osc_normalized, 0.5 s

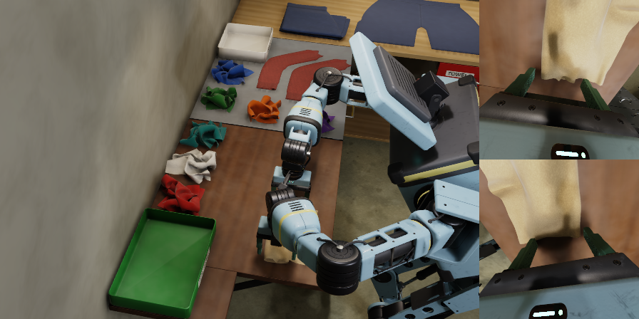R 469 12 34, 0 0 -100, 100 0 0, 90. L 477 226 33, -1 0 -100, -100 0 1, 90. Base. Camera 399 1349 1387, 13 -74 -67, -98 -20 3

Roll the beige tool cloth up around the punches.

[0.022, -0.004, -0.085, 0.000, 0.000, 0.000, -0.64, 0.023, -0.001, -0.079, 0.000, 0.000, 0.000, -0.63, 0.000, 0.000, 0.000]
